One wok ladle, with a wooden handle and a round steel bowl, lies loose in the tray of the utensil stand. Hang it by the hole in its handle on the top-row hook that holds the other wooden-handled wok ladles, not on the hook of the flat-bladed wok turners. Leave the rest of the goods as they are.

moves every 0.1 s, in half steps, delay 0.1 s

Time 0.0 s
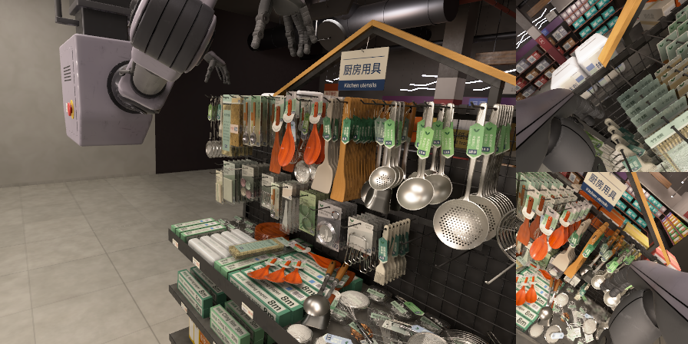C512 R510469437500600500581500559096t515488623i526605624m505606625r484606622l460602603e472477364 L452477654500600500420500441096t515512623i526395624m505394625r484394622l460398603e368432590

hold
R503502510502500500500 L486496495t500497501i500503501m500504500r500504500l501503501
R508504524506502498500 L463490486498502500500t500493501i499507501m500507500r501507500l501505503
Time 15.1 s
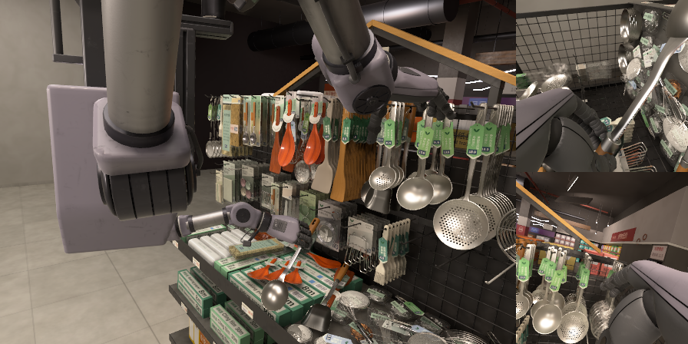C512 R564505396532578555586452518096t515488623i526605624m505606625r484606622l460602603e485455300 L543607496570546555434513574014t516468624i522440625m505439625r488445622l470444609e417601492

L507422489526512476500
L509414491526512476500
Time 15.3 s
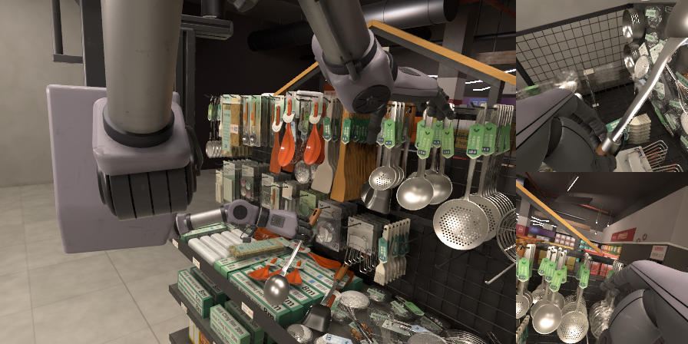C512 R564505396532578555586452518096t515488623i526605624m505606625r484606622l460602603e485455300 L543599494576535555439511578014t516468624i522440625m505439625r488445622l470444609e415600493

L513404489524512476500
L517398491522510476500
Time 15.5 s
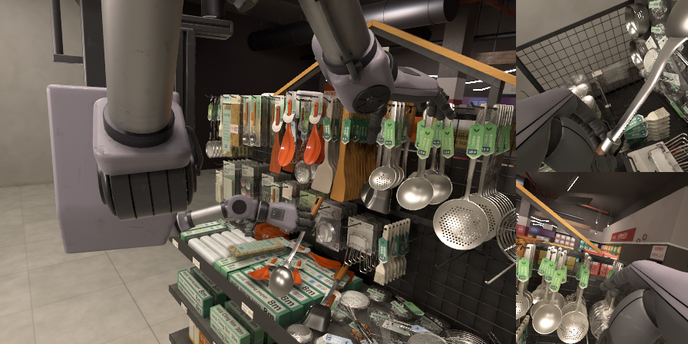C512 R564505396532578554586452518096t515488623i526605624m505606625r484606622l460602603e485455300 L545590493581523554443509581014t516468624i522440625m505439625r488445622l470444609e416600494

L523396488521508479500
L525396488519508481500
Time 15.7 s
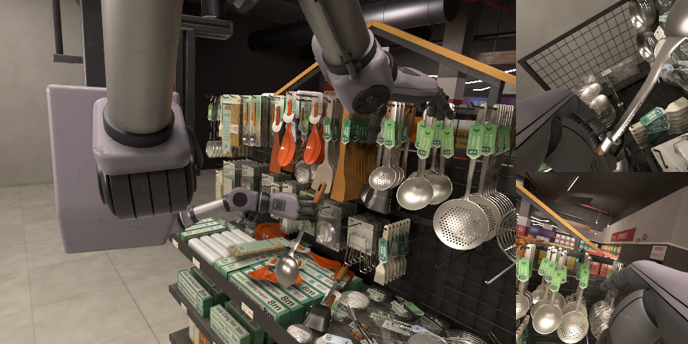C512 R564505396532578554586452518096t515488623i526605624m505606625r484606622l460602603e485455300 L547579492584512553446507584014t516468624i522440625m505439625r488445622l470444609e419599497

L525394488515506483500
L525394488513504485500
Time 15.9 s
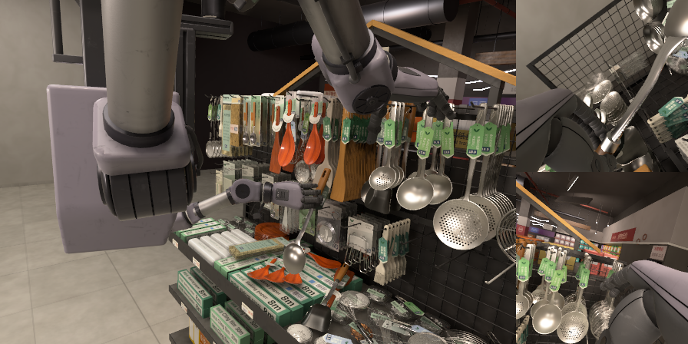C512 R564505396532578554586452518096t515488623i526605624m505606625r484606622l460602603e485455300 L549568491586503551449505586014t516468624i522440625m505439625r488445622l470444609e424598499

L527396488511504487500
L529396486509504489500
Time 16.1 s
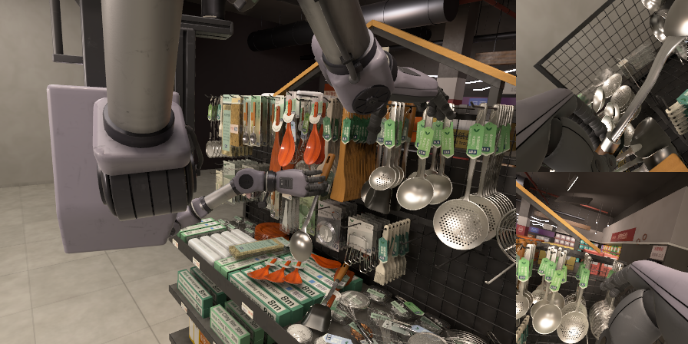C512 R564505396532578554586452518096t515488623i526605624m505606625r484606622l460602603e485455300 L552557490586496550450503587014t516468624i522440625m505439625r488445622l470444609e430597501

L531392488509504489500
L531394488507504489500
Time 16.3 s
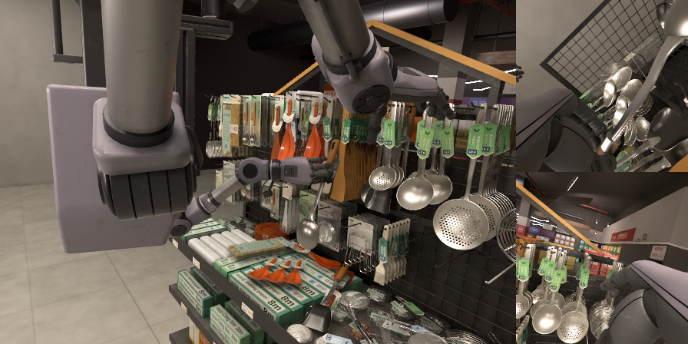C512 R564505396532578554586452518096t515488623i526605624m505606625r484606622l460602603e485455300 L555545488587491549451502587014t516468624i522440625m505439625r488445622l470444609e439597502

L531398488507502489500
L529396486507502489500
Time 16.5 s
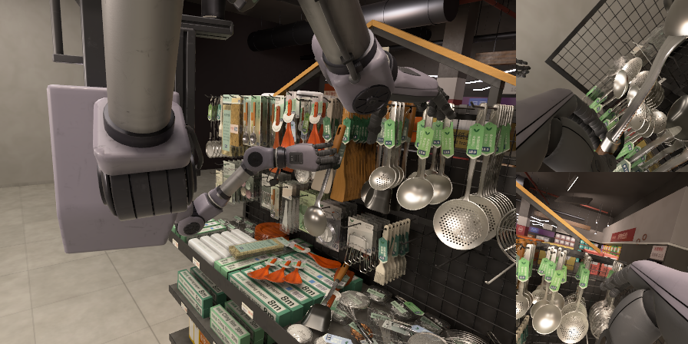C512 R564505396532578554586452518096t515488623i526605624m505606625r484606622l460602603e485455300 L558535487587487547453502588014t516468624i522440625m505439625r489445622l470444609e449595502

L527408488507502489500
L521422491505502492500t503469487i498520492m500511495r500505498
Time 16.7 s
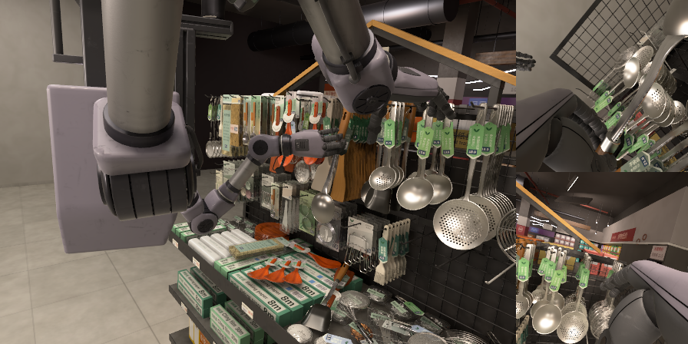C512 R564505396532578554586452518096t515488623i526605624m505606625r484606622l460602603e485455300 L561524486587482546453501588014t516468624i522440625m505439625r489445622l470444609e459592501

L518440493506502494500
L512458495504502496500
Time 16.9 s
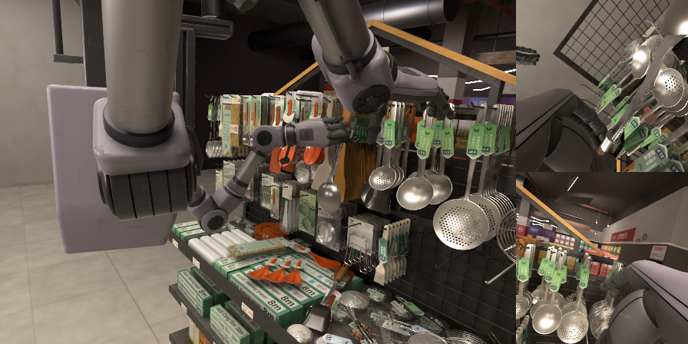C512 R564505396532578554586452518096t515488623i526605624m505606625r484606622l460602603e485455300 L564516485587479545454500589014t516468624i522440626m505439625r489445622l470444609e467589499

L506478498
hold
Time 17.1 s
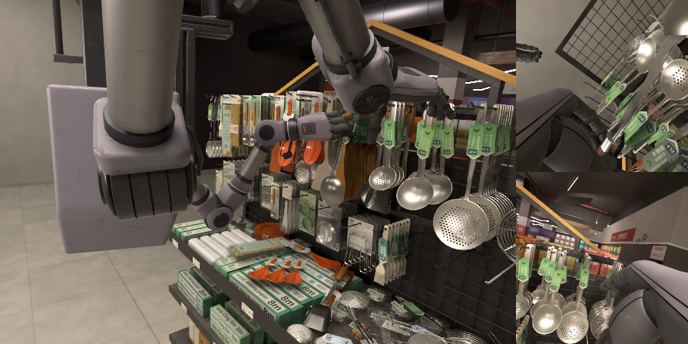C512 R564505396532578554586452518096t515488623i526605624m505606625r484606622l460602603e485455300 L565512484587477544454500589014t515469624i522440626m505439625r489445621l470444609e472587499

hold
hold
hold
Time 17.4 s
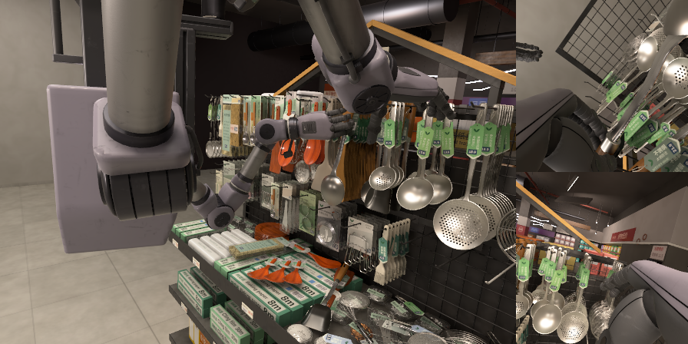C512 R564505396532578554586452518096t515488623i526605624m505606625r484606622l460602603e485455300 L565512484587477544454500589014t515469624i522440626m505439625r489445621l470444609e472587499

L508504505502496500500
L517508511504494502500
L523510514504494500500
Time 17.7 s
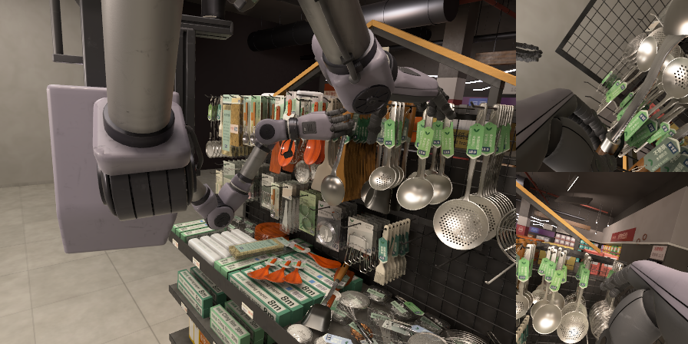C512 R564505396532578554586452518096t515488623i526605624m505606625r484606622l460602603e485455300 L565512485586477545454500589014t515469624i522440626m505439625r489445621l470444609e472587498

L525508516
L527510518502498496500
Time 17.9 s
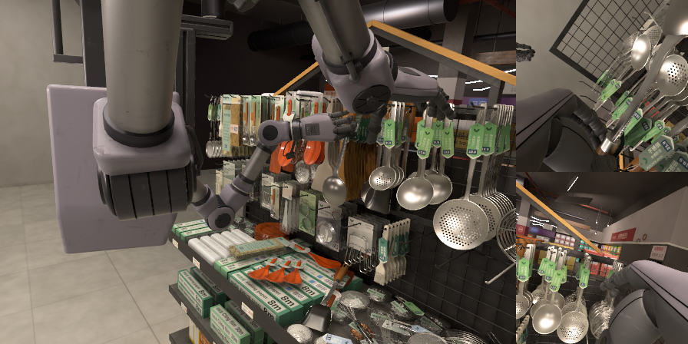C512 R564505396532578554586452518096t515488623i526605624m505606625r484606622l460602603e485455300 L567513486585476546452498588014t515469624i522440626m505439625r489445621l470444609e473587497

L527508518502498494500
L527510518504498494500
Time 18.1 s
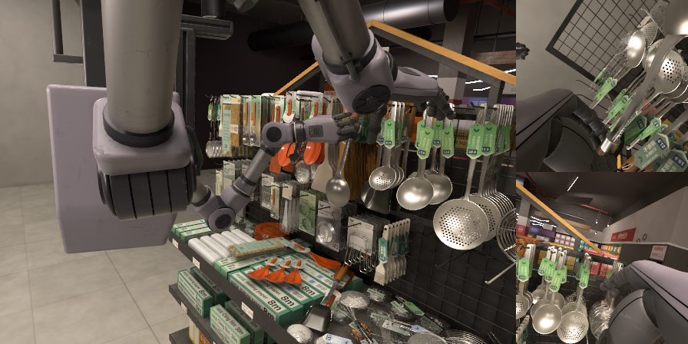C512 R564505396532578554586452518096t515488623i526605624m505606625r484606622l460602603e485455300 L570514488585475547451498587014t515469624i522440626m505439625r489445621l470444609e473588496

L527510518503500492500
L527512516503500490500
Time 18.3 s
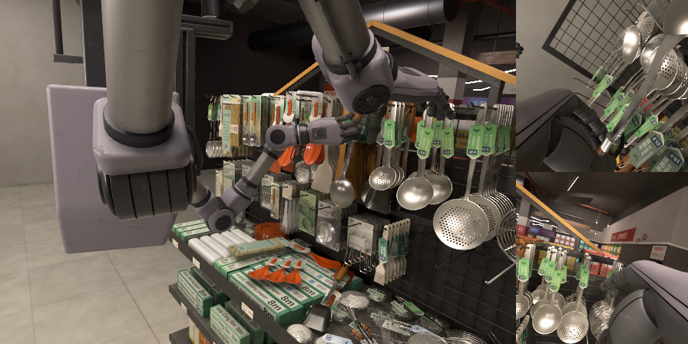C512 R564505396532578554586452518096t515488623i526605624m505606625r484606622l460602603e485455300 L573515490584473547451498587014t515469624i522440626m505439625r489445621l470444609e474588495

L527514514505500488500
L527514514507500485500
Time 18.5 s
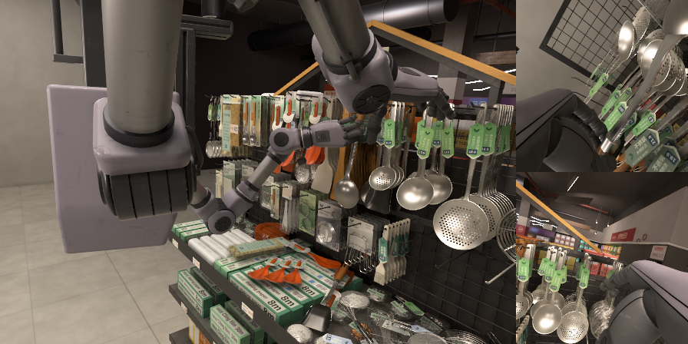C512 R564505396532578554586452518096t515488623i526605624m505606625r484606622l460602603e485455300 L576516492583469547451499587014t515469624i522440626m505439625r489445621l470444609e474589494

L527516516507500483500
L521514515507498485500
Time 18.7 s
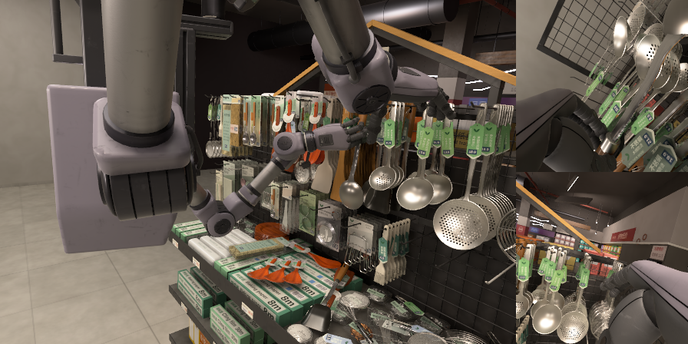C512 R564505396532578554586452518096t515488623i526605624m505606625r484606622l460602603e485455300 L578518493581464546451499587014t515469624i522440626m505439625r489446621l470444609e474590491

L515512509505498490500
L508504503
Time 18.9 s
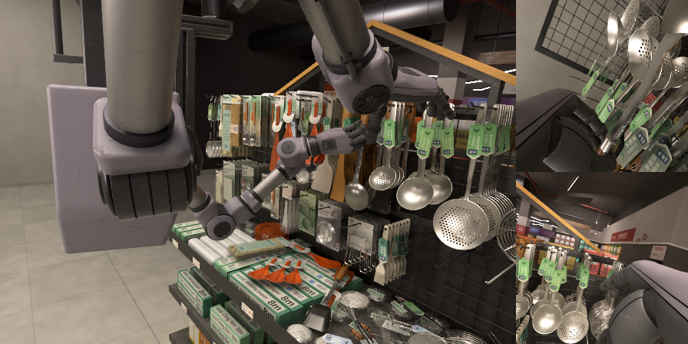C512 R564505396532578554586452518096t515488623i526605624m505606625r484606622l460602603e485455300 L581519494579459545451500587014t515469624i522440626m505439625r489446621l470444609e474592488

L504502502
hold
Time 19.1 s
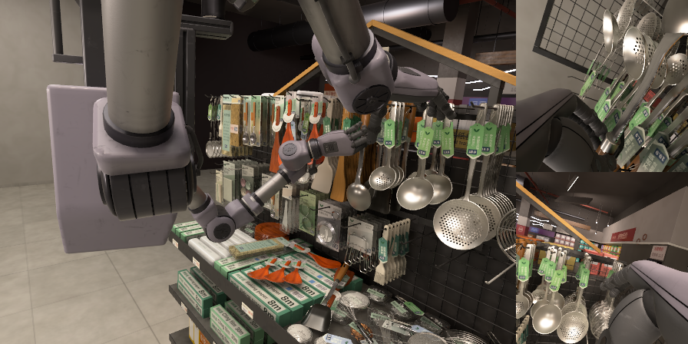C512 R564505396532578554586452518096t515488623i526605624m505606625r484606622l460602603e485455300 L582520495578456545450500587014t515469624i522440626m505439625r489446621l470444609e475592486

hold
Lt501483495i499510497m500506498r500501499
Lt501500500i500501500m500501500r500501500
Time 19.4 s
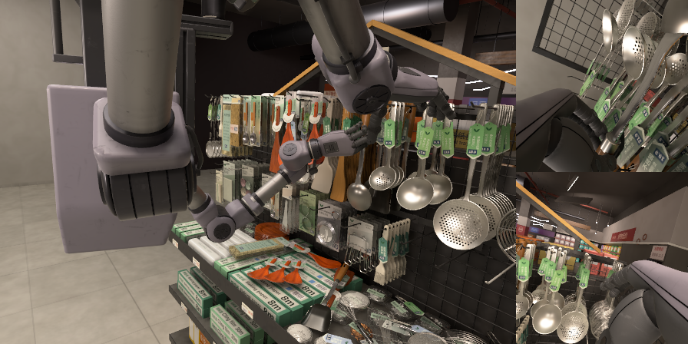C512 R564505396532578554586452518096t515488623i526605624m505606625r484606622l460602603e485455300 L582520495578456545450500587014t515469624i522440626m505439625r489446621l470444609e475592486

Lt500501500i500499500m500499500r500499500l500499500
hold
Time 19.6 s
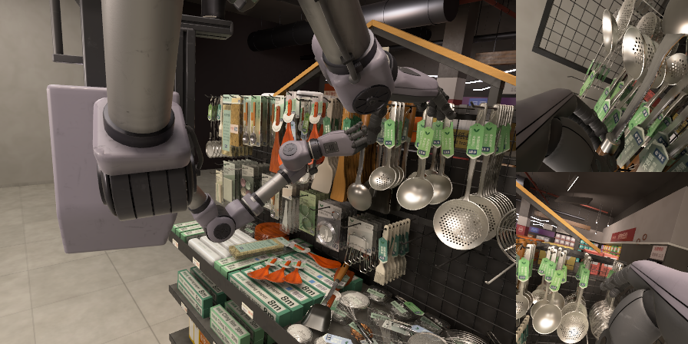C512 R564505396532578554586452518096t515488623i526605624m505606625r484606622l460602603e485455300 L582520495578456545450500587015t516470624i522440626m505439626r489446621l470444609e475592486

Lt500499500i500499500m500499500r500498500l500498500
Lt500500499i500499500m500498500r500498500l500498500
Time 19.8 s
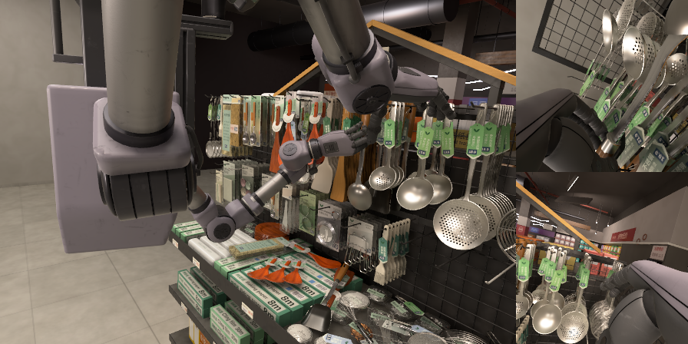C512 R564505396532578554586452518096t515488623i526605624m505606625r484606622l460602603e485455300 L582520495578456545450500587018t516471624i522439626m505438625r489445621l470443609e475592486

Lt500504499i501495499m500495499r499494500l499495500
Lt499506499i501492499m500493499r499489500l499494500
Lt499504500m500495500r499488501l498490500
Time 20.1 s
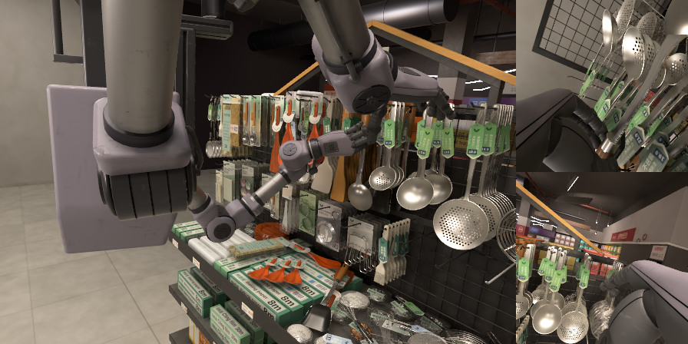C512 R564505396532578554586452518096t515488623i526605624m505606625r484606622l460602603e485455300 L582520495578456545450500587020t516472624i522437626m505436625r488443621l470442609e475592486

Li500497500l498491500
Lt500499501
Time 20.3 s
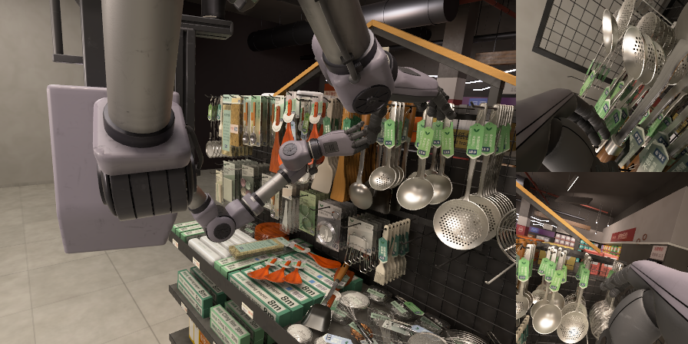C512 R564505396532578554586452518096t515488623i526605624m505606625r484606622l460602603e485455300 L582520495578456545450500587030t515476623i522432625m505431625r488435621l469437609e475592486

hold
L498500500
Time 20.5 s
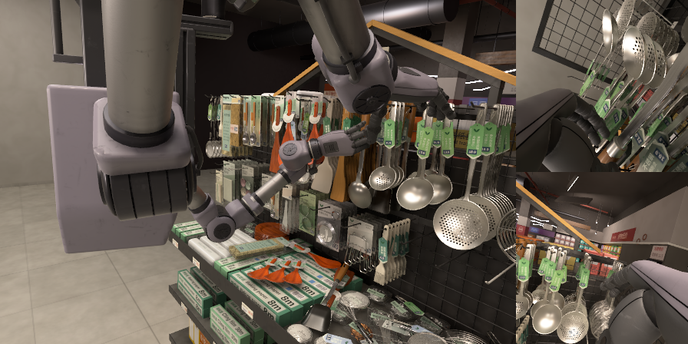C512 R564505396532578554586452518096t515488623i526605624m505606625r484606622l460602603e485455300 L582520495578456545450500587030t515476624i522431625m505431625r487432622l467431609e475592486

L498500502
hold
